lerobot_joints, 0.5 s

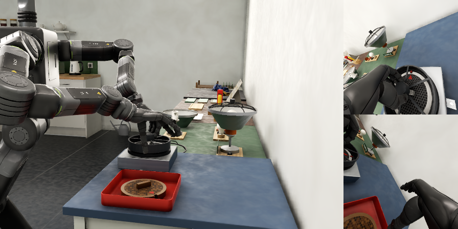R joints 26 72 -48 128 12 -44 53, 447 -272 177, 42 -5 -91, 86 34 38, 96, tips 15 -12 123, 21 101 126, 4 106 126, -12 107 122, -28 104 102. L joints 92 13 -119 106 -130 80 -55, 440 29 120, -1 -1 -100, -94 -34 1, 33, tips 14 -23 124, 20 -70 126, 3 -72 125, -13 -64 121, -27 -66 109. Torso joints 395. Base. Camera 316 -1291 461, 16 97 -19, 99 -16 2
{"right_j1.pos": 25.7, "right_j2.pos": 71.7, "right_j3.pos": -48.0, "right_j4.pos": 127.7, "right_j5.pos": 11.8, "right_j6.pos": -44.2, "right_j7.pos": 52.9, "right_grip.pos": 100, "right_thumb_x.pos": 14.9, "right_thumb_y.pos": -12.4, "right_thumb_z.pos": 122.9, "right_index_x.pos": 21.1, "right_index_y.pos": 101.2, "right_index_z.pos": 125.6, "right_middle_x.pos": 4.0, "right_middle_y.pos": 105.8, "right_middle_z.pos": 125.5, "right_ring_x.pos": -12.4, "right_ring_y.pos": 106.9, "right_ring_z.pos": 122.0, "right_little_x.pos": -28.3, "right_little_y.pos": 104.5, "right_little_z.pos": 102.2, "left_j1.pos": 92.4, "left_j2.pos": 12.9, "left_j3.pos": -118.9, "left_j4.pos": 105.5, "left_j5.pos": -129.5, "left_j6.pos": 79.8, "left_j7.pos": -55.3, "left_grip.pos": 34, "left_thumb_x.pos": 14.2, "left_thumb_y.pos": -23.4, "left_thumb_z.pos": 124.4, "left_index_x.pos": 20.5, "left_index_y.pos": -70.2, "left_index_z.pos": 125.5, "left_middle_x.pos": 2.7, "left_middle_y.pos": -71.8, "left_middle_z.pos": 125.0, "left_ring_x.pos": -12.7, "left_ring_y.pos": -63.5, "left_ring_z.pos": 121.3, "left_little_x.pos": -27.1, "left_little_y.pos": -65.6, "left_little_z.pos": 108.8, "t1.pos": 394.7, "forward.pos": 0.0, "left.pos": 0.0, "turn_left.pos": 0.0}

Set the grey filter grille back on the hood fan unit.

{"right_j1.pos": 26.8, "right_j2.pos": 72.0, "right_j3.pos": -49.5, "right_j4.pos": 127.6, "right_j5.pos": 11.2, "right_j6.pos": -43.9, "right_j7.pos": 53.8, "right_grip.pos": 100, "right_thumb_x.pos": 15.0, "right_thumb_y.pos": -12.4, "right_thumb_z.pos": 123.1, "right_index_x.pos": 21.3, "right_index_y.pos": 105.4, "right_index_z.pos": 123.7, "right_middle_x.pos": 4.0, "right_middle_y.pos": 106.0, "right_middle_z.pos": 125.5, "right_ring_x.pos": -12.3, "right_ring_y.pos": 106.8, "right_ring_z.pos": 122.1, "right_little_x.pos": -27.5, "right_little_y.pos": 104.0, "right_little_z.pos": 102.4, "left_j1.pos": 93.1, "left_j2.pos": 16.5, "left_j3.pos": -120.5, "left_j4.pos": 108.8, "left_j5.pos": -135.8, "left_j6.pos": 72.2, "left_j7.pos": -65.1, "left_grip.pos": 37, "left_thumb_x.pos": 14.1, "left_thumb_y.pos": -22.4, "left_thumb_z.pos": 124.4, "left_index_x.pos": 20.4, "left_index_y.pos": -72.8, "left_index_z.pos": 125.7, "left_middle_x.pos": 2.8, "left_middle_y.pos": -74.0, "left_middle_z.pos": 125.3, "left_ring_x.pos": -12.7, "left_ring_y.pos": -66.1, "left_ring_z.pos": 121.3, "left_little_x.pos": -27.1, "left_little_y.pos": -68.1, "left_little_z.pos": 108.8, "t1.pos": 396.8, "forward.pos": -0.1, "left.pos": -0.1, "turn_left.pos": 0.0}
